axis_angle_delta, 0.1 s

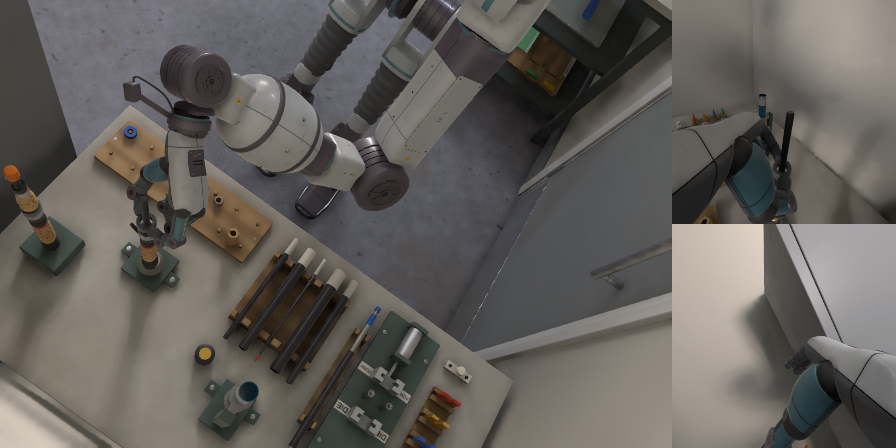R 585 -191 1483, 54 72 -43, 84 -48 25, 119, tips 21 -14 152, 30 130 154, 6 130 155. L 717 32 985, 59 -15 -79, -27 -96 -3, 13, tips 25 -35 133, 26 -81 135, 9 -55 79. Camera 930 294 1957, -41 -4 -91, -62 74 25

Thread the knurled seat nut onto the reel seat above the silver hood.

right position: 0.0 0.0 0.0; thumb: 0.0 0.0 0.0
left position: 0.0 0.0 -0.1; rotation: 0.26 0.44 -0.86 0.1; gripper: 0.9; thumb: 0.0 -0.2 -0.1; index: 0.0 0.3 -0.1; middle: 0.0 0.0 0.1
